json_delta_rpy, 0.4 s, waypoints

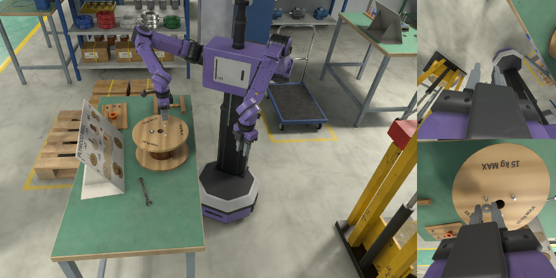R 455 -229 1073, 0 0 -100, 81 59 0, 23. L 573 213 1114, 0 0 -100, -44 -90 0, 28. Base. Camera 1500 407 1981, -71 -27 -66, -38 92 3

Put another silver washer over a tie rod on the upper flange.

{"right": {"position": {"x": -0.2, "y": 1.1, "z": -2.3}, "rotation": {"roll": 0.0, "pitch": -0.1, "yaw": 0.0}, "grip": 0.21}, "left": {"position": {"x": -0.3, "y": 0.3, "z": 0.1}}}
